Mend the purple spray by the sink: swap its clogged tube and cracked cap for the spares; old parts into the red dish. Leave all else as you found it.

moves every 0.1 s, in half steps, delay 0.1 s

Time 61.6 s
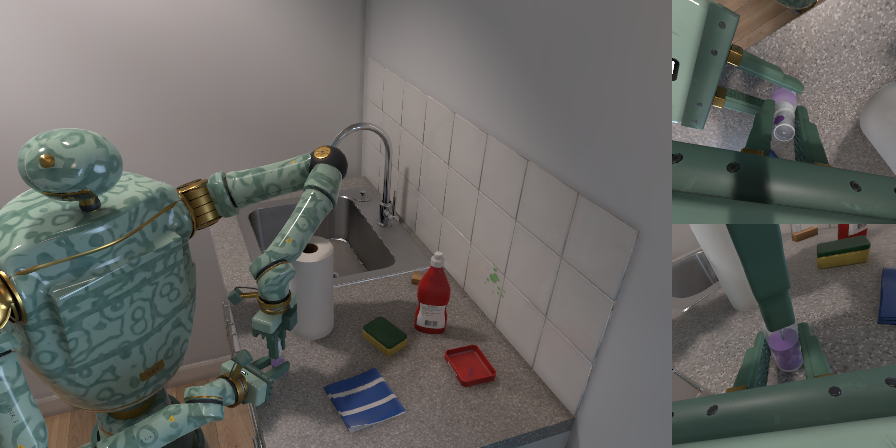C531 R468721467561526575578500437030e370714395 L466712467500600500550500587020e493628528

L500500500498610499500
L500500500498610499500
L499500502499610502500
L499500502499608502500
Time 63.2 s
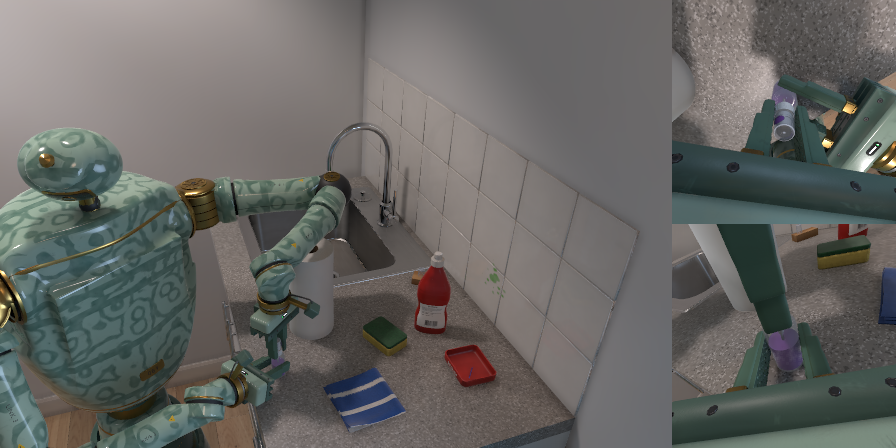C531 R468721467560526575578501437030e370714395 L466712466500600499439500421020e495646532

L500500500500610500500
L500500500500610500500
L499498502500610500500
L499498502500602500500e500508500
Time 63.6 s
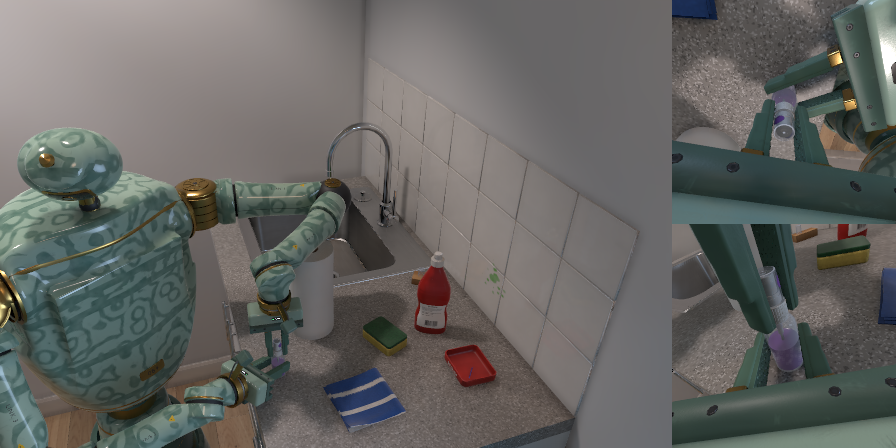C531 R468721467561525575578501437030e370714395 L466712466500600500400500490020e495651533

R497500501498498499500 L499498502500566500500
hold
hold
hold
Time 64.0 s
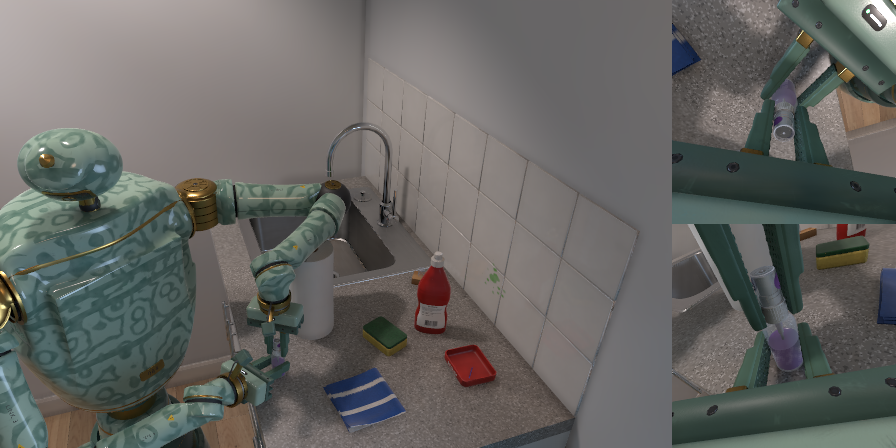C531 R468721467561526575577500437030e370714395 L466712467500600500404500528021e495652533

L500498500500504500511
hold
hold
R500500500
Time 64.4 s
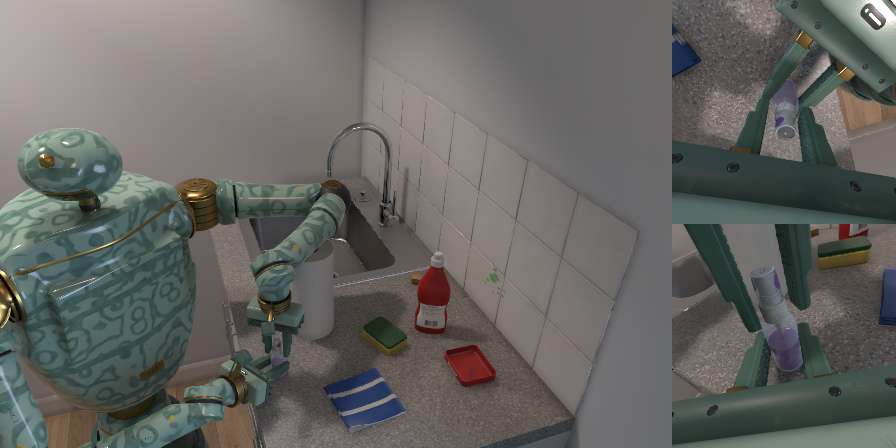C531 R468721467560526575578500437030e370714395 L466712466500600500404500529032e495652533

L499500502500478500500
L497500501502442501500
L498500499502416501500
L501498498500408500500
